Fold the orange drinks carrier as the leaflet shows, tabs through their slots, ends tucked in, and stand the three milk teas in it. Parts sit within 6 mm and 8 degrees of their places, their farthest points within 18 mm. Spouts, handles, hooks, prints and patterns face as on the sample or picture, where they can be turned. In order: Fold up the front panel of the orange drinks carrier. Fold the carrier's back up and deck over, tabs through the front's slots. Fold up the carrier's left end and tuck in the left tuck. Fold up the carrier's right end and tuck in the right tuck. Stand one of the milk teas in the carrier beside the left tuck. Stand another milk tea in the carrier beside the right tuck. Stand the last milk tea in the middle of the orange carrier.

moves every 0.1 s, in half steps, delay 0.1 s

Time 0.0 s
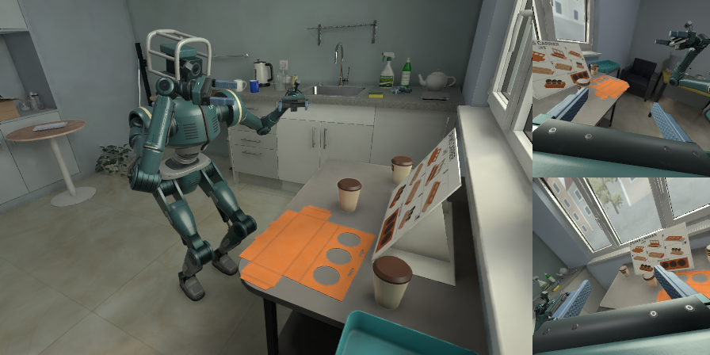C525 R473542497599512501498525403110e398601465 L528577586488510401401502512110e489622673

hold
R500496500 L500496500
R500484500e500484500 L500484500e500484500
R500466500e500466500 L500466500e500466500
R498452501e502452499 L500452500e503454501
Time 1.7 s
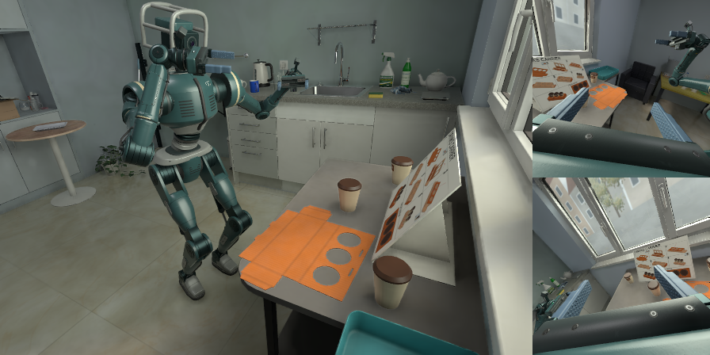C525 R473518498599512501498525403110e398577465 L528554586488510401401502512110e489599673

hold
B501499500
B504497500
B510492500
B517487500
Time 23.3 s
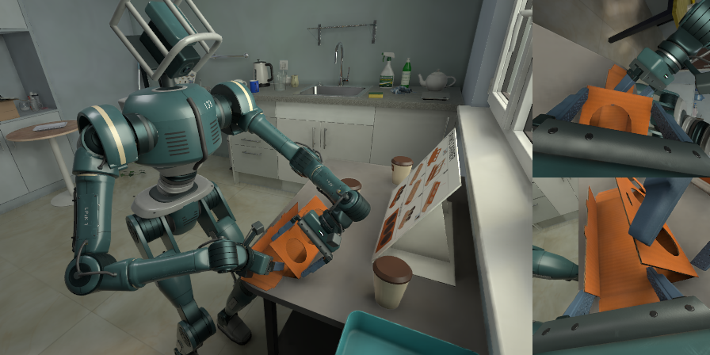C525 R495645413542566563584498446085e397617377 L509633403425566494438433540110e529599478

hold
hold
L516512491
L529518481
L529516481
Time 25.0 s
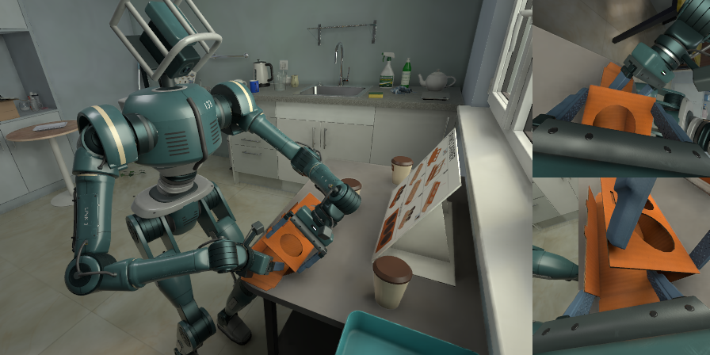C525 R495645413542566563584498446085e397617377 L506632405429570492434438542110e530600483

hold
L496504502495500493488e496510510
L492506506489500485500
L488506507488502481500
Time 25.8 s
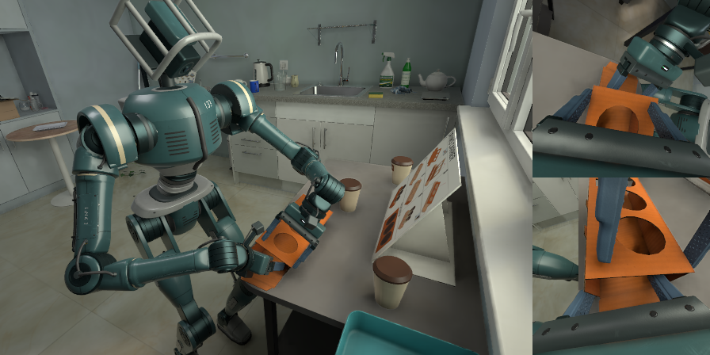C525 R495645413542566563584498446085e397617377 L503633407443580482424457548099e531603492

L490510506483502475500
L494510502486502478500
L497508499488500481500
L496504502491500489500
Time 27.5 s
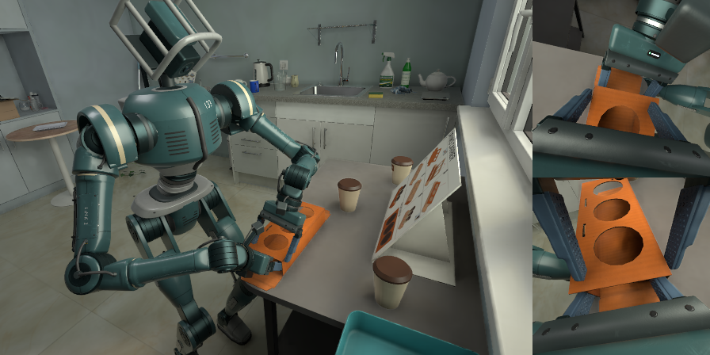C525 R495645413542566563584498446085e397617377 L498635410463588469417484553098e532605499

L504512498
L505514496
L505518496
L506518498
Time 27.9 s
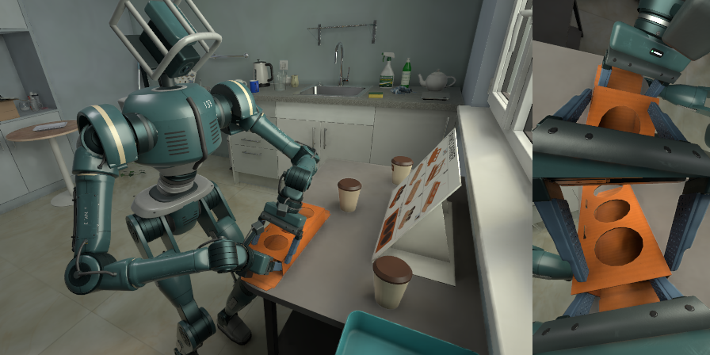C525 R495645413542566563584498446085e397617377 L498636410462587470417482554099e531605499

hold
hold
L507506497
R500530496 L511496495
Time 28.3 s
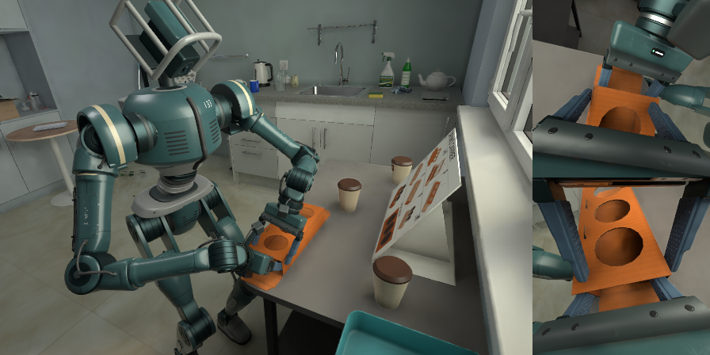C525 R495645413542566563584498446085e397617377 L498636410461587471418481554099e531605499

R496516495496500506500 L521478504
R488502497496498506500 L530460520
R462498514 L539456546
R442498533500500504460 L546464568499500498460
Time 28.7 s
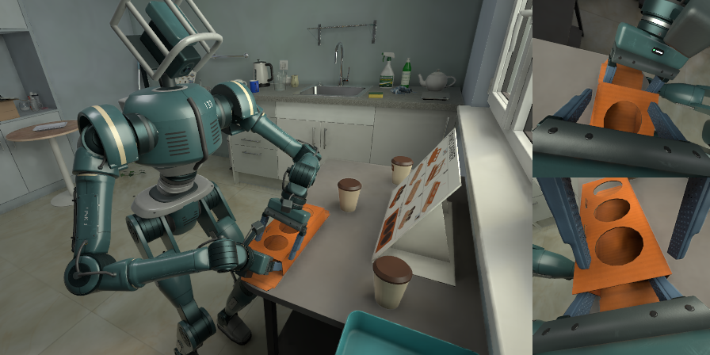C525 R493645413540567562584499446084e395616376 L502631413462588470417482553098e535602503

R456500529499500503460 L550478583501500497460
R483502511498500501460 L551494589503502497462
R498502501500500500460 L550506592508502492500
R500502500500500500460 L547508595513502486500
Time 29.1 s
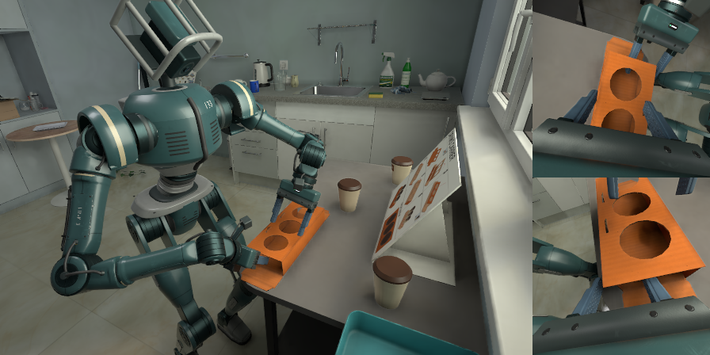C525 R486645418539568561584500446056e390616377 L513627430464589471417484553071e538596521

R500500500500500500460 L545508596516502480500
L546510598516502480500
L546510598516502480500
L546508600516500480500
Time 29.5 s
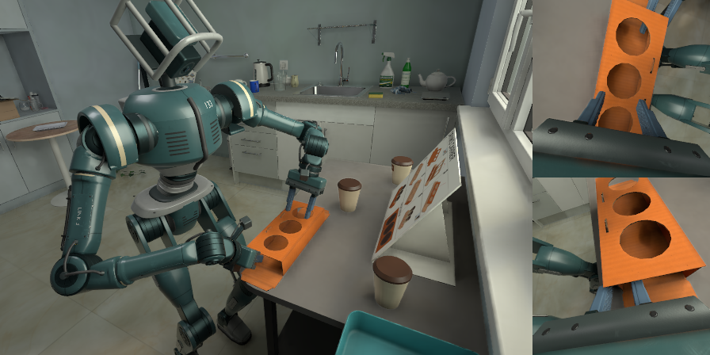C525 R486645418539568561584500446020e390616377 L522629451476595481416490553056e538587537

L546508600516502480500
R500502500 L546508598516502480500
L545508596516502480500
L543510597516500480500
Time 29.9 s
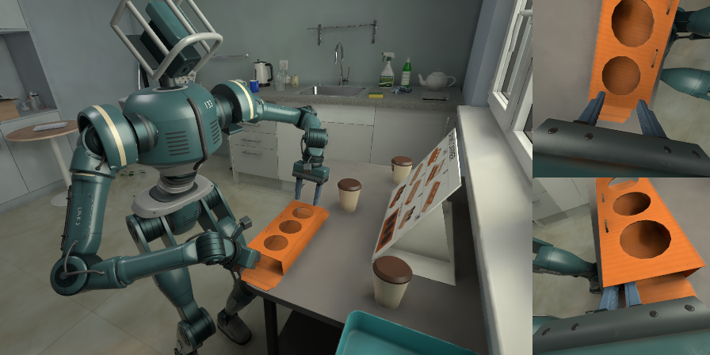C525 R486645418539568561584500446012e390616377 L533630474492599493415497553056e535574553

L536524591513498486500
L527540580509498490500
L518546558505498496500
L507542538502496499500
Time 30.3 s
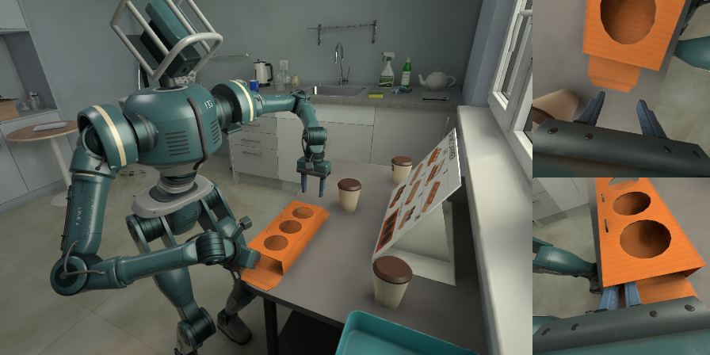C525 R486645418539568561584500446012e390616377 L539637490500600500414500552056e530562562

L503526518
L501510508
hold
hold
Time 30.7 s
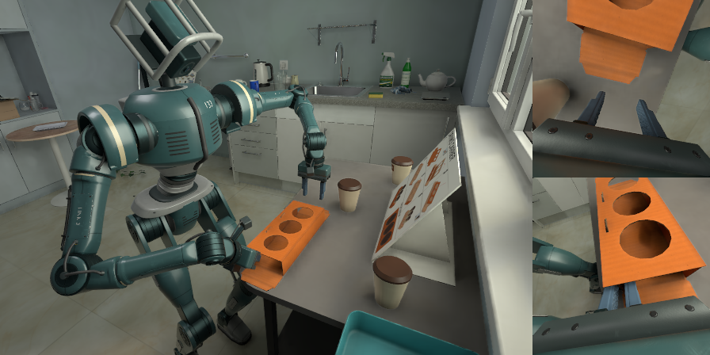C525 R486645418539568561584500446012e390616377 L540640493500600500414500550056e529561563

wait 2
L499498498
R498502501 L497498499
L497498499
hold
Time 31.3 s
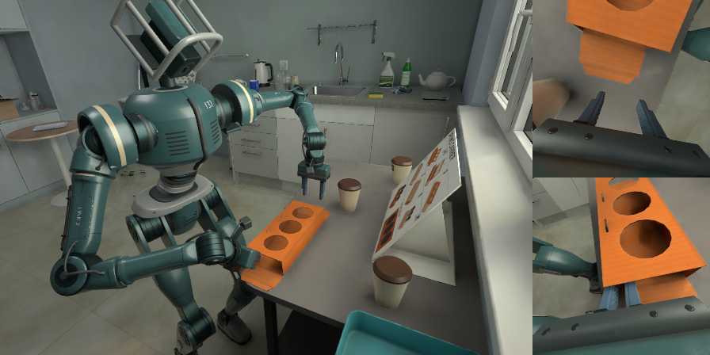C525 R486645418540568561584500446012e390616377 L539640493500600500414500551056e529561563

hold
R500500500500500500496
hold
R500500500500500500497
hold
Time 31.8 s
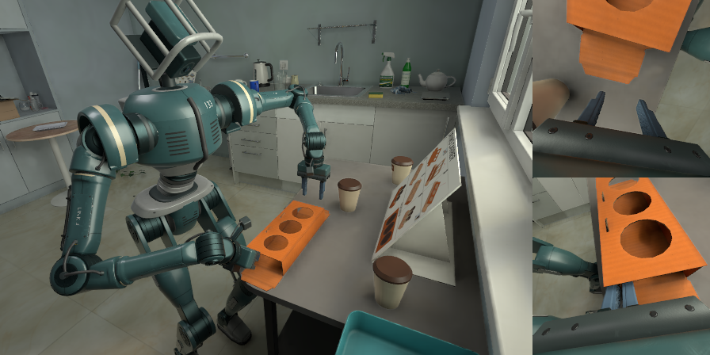C525 R486645418540568562584500446002e389616377 L539640493500600500414500550056e529561563

R500502500500500500497
R500502500503498501500
R500500500504496500500
R500500500506494500504
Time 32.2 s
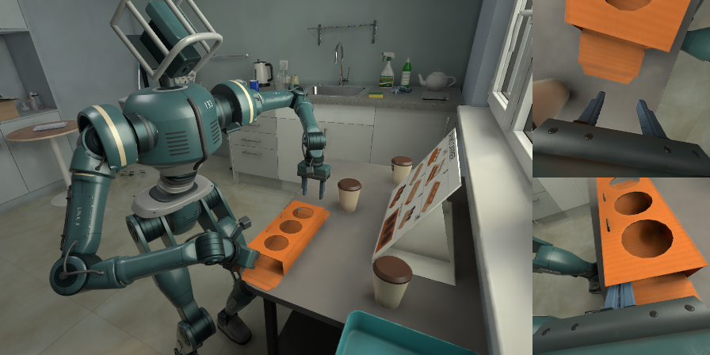C525 R486645418539567563585499447001e390616377 L539640493500600500414500550056e529561563

R500500500506490498500
R498500501504490500500
R499502503503492501500
R499502503503494501500
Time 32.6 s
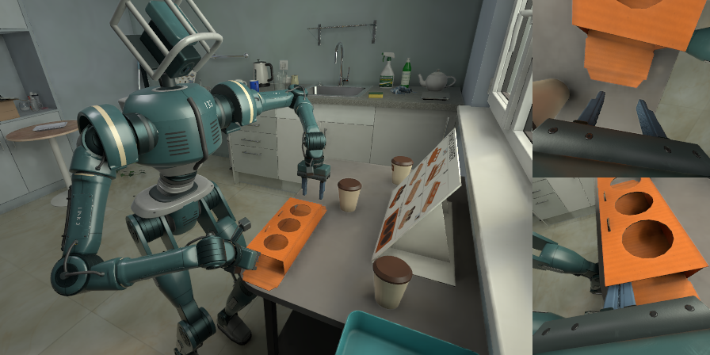C525 R485645418537566566588499452001e391616376 L539640493500600500414500550056e529561563

hold
R501502502501498502500
hold
hold
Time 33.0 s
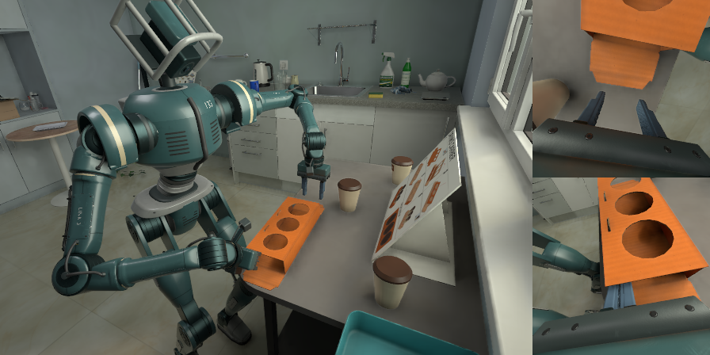C525 R485645418536565567589499454001e391616376 L539640493500600500414500550056e529561563

hold
L502514495
L505528491
L503532492
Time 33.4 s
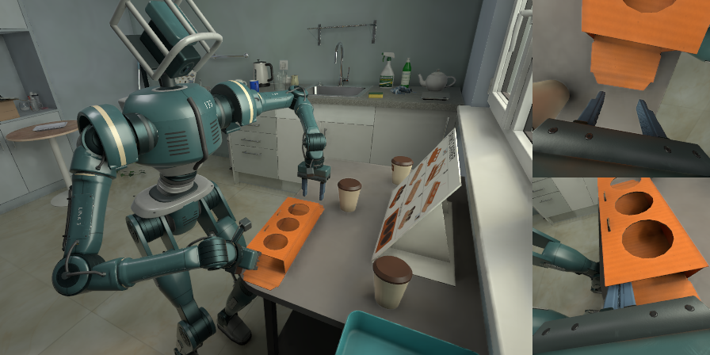C525 R485645418536565567589499454001e391616376 L540644492500600500414500551056e530563562

L501524493
L498512494501502497500
L497504493503502497500
L497500493504500498500
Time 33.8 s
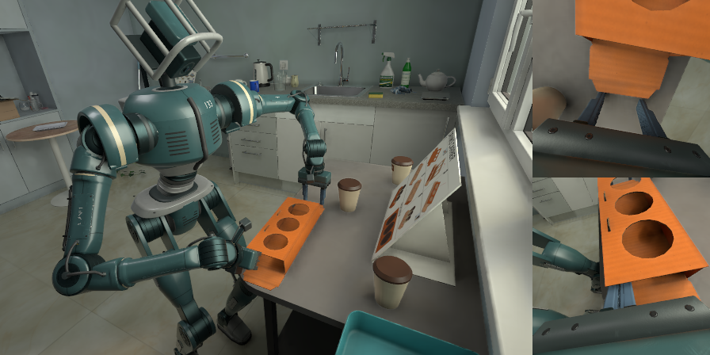C525 R485645418536566567589499454001e391616376 L539646490501600502414500551056e530567561

L497500493505500496500
R500502500499500503500 L497500493509502485500
R501504502497500503500 L495498493514502472500
R502504504497500503500 L494490490517504467500
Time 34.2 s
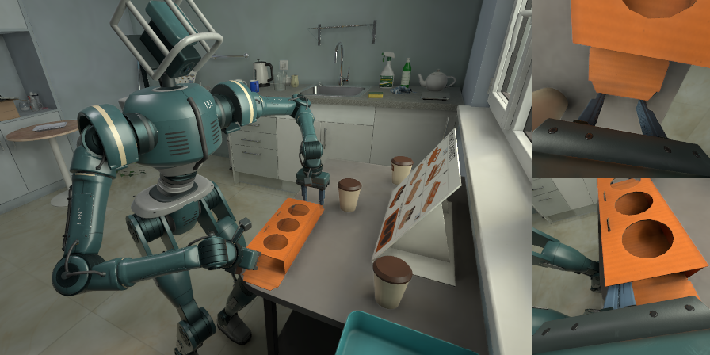C525 R485645417535567565589499454001e391616376 L539646490512599509414506551056e531572558

R502504506498500505500 L495482487516506467500
L494484485517510469500
L492490482515512470500
R500504506501498502500 L490498482513512475500
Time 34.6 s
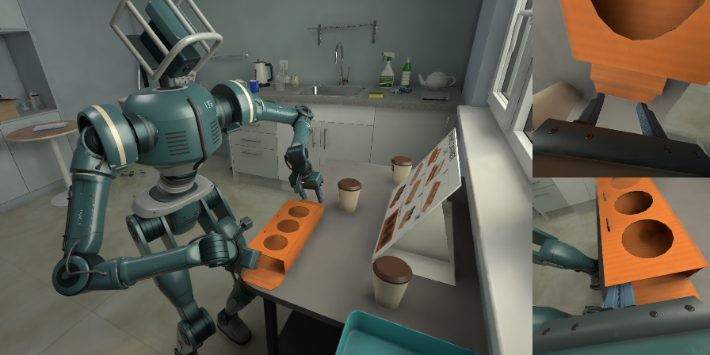C525 R485645417535569564588499453001e392615375 L539642488536591521419519556056e533583550

L488506481511512480500
R504504509 L487510479502512490500e504522474
L484514477490510502500e506498493
L486514482480504510500e501478517
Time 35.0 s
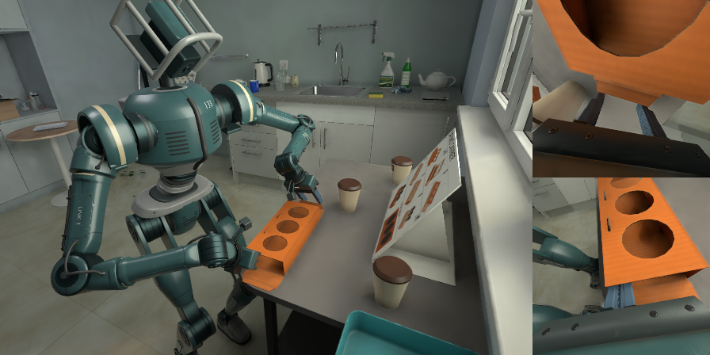C525 R485645417534569564589499454001e392616375 L538643485546586522424526560056e534588545

L493508494476498510500
L497504497480498509500
hold
L501500497496500502500
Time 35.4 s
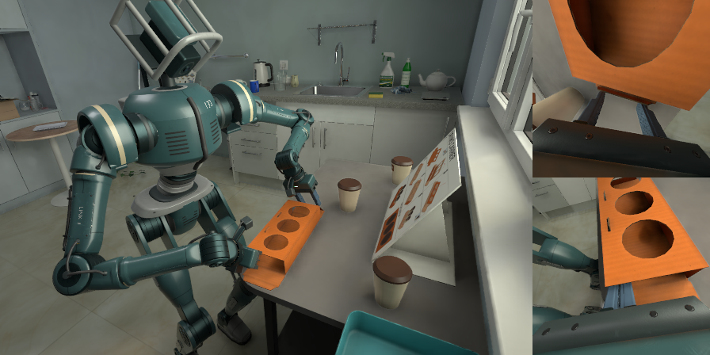C525 R485645417534569564589499454001e392615376 L537645485541590511422529555056e533583550

hold
hold
hold
hold
L497500499498498501500
